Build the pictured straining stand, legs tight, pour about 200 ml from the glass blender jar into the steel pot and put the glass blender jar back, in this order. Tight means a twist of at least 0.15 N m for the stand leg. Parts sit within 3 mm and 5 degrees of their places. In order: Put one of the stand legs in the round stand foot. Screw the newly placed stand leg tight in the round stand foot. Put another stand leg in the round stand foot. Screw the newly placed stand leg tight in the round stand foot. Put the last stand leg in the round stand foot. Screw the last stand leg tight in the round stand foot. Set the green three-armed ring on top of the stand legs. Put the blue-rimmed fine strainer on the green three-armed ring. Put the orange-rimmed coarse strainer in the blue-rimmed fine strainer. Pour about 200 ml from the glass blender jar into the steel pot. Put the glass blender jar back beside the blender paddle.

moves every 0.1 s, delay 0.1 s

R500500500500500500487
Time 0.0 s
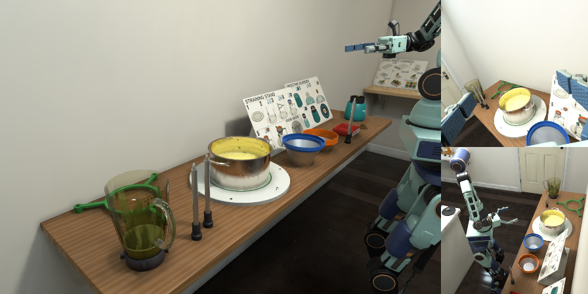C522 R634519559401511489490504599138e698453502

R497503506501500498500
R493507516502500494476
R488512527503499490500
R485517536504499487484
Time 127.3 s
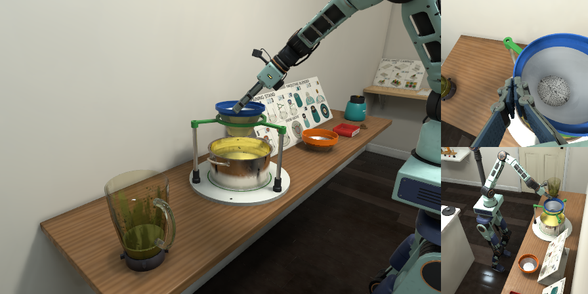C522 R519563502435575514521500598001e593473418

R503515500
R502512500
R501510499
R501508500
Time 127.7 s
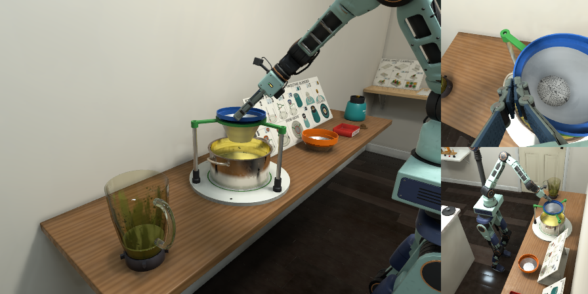C522 R520569502435574514521500598001e591474419

R501508500
R500505500
R500502500500500500500
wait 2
R500503500500500500506
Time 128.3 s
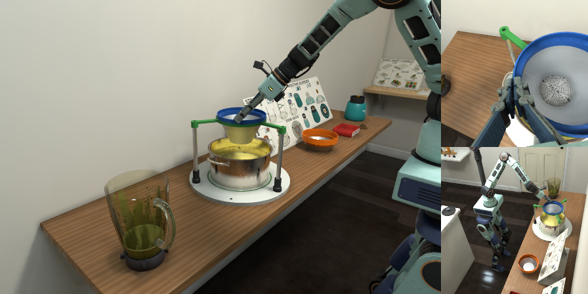C522 R520571502434574515521499598001e590475420

Re497503498
hold
hold
R500498499
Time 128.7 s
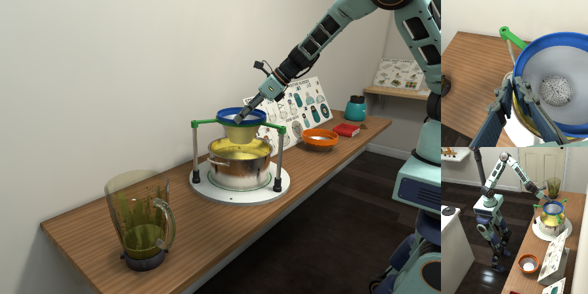C522 R520571502434574515521499598011e590476419

R500490499
R502478500
R505469499e518486496
R507470498e518487494
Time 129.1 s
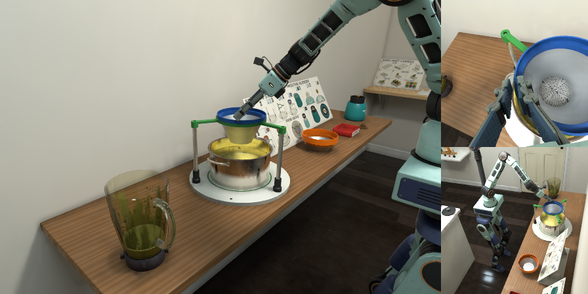C522 R520566502434574515521499598012e593473419

R507478498e515490496
R505486499e510494498
hold
hold
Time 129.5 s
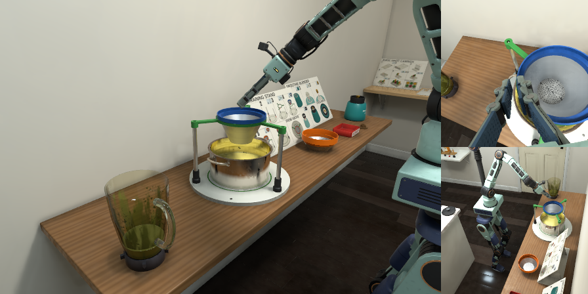C522 R523556501435574515521499598012e599469417

hold
R500500500
R504500504500501500504
R512502513500503500500
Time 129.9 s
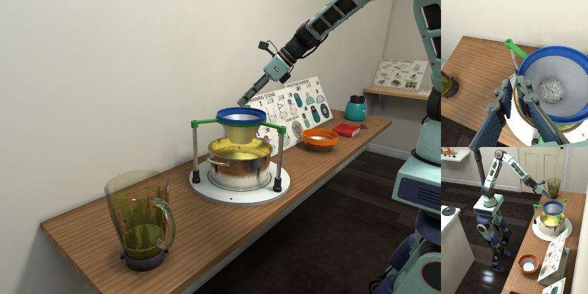C522 R523556501435574515521500598012e600469417

R521503523500506500506
R529504532500509501500e499499511
R534505537500510501503e497500513
R536506538500510500500e496501515
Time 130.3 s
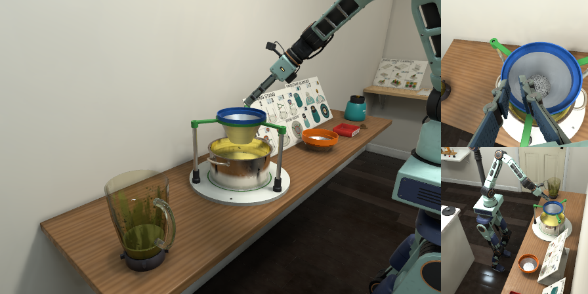C522 R532557510435574520529500596019e600468420

R536505539500511500503e495501517
R536506539500511499500e494502518
R534510538501510499504e492504520
R534514537501510500500e489508522
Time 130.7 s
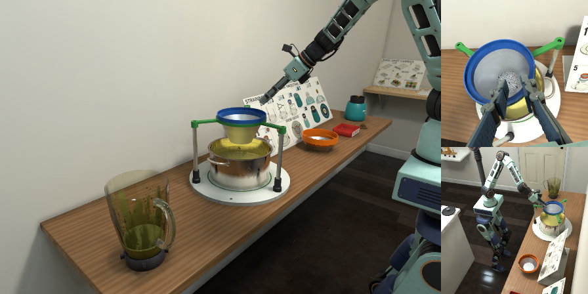C522 R548560526439574530544500590025e598468428

R534518536500510500503e487510525
R533522535500510500500e486513527
R532525535500510500503e485515529
R531526533500510500500e485517530
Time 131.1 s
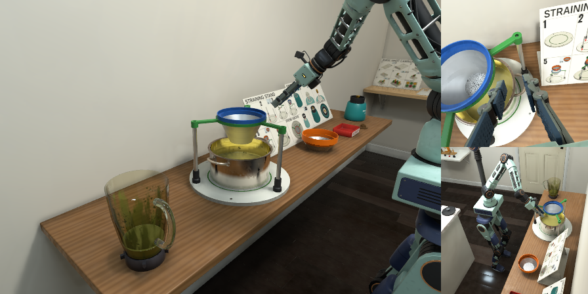C522 R563567542444573538557500582033e593473439

R532525533501509500500e486519531
R532525533501509500503e488520533
R532525534500510500500e491521533
R531525533500510500500e493522533
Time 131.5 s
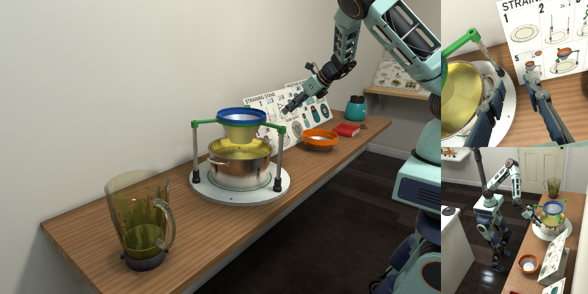C522 R577578556450573546568500574039e587481454

R532525533500509500500e494524533
R532525533501509500500
R532525533501509500500
R532524533500510500500e501525531
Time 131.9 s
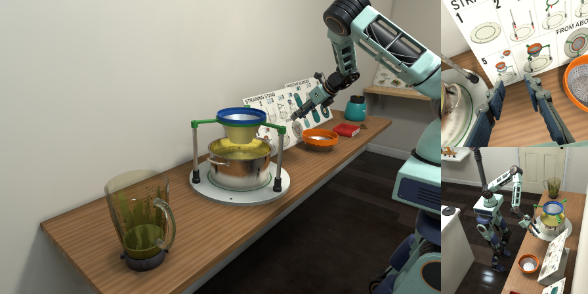C522 R591589571456573553577500564039e585491470

R531524532500510500500e502526530
R529524531501509500500e504525528
R526521528501508500500e506522524
R521516521500506500500e505517518
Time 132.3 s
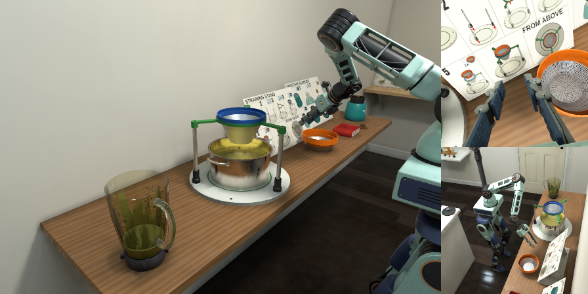C522 R604600585464573558585500552039e587502484

R513509513500504499500
hold
hold
hold
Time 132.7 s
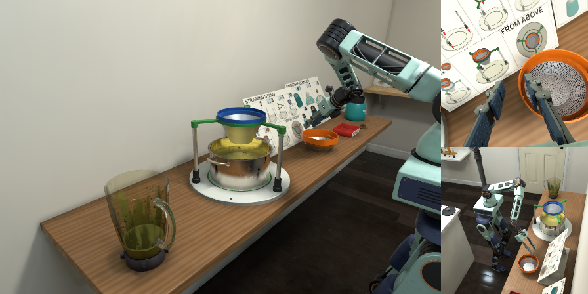C522 R611605591468573560588500547039e589508489

R500500500
R500505503
R498514506
R498524508
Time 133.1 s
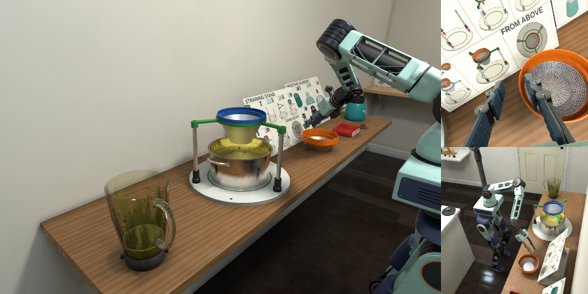C522 R611605592468573561588500547039e589508490

R498532506e499527512
R500531504
R499523501
R500512500
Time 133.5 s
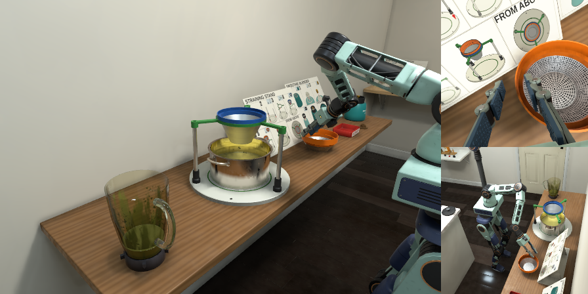C522 R610618594468573560588500547039e589518494

R500505499
hold
hold
R500500500500500501461
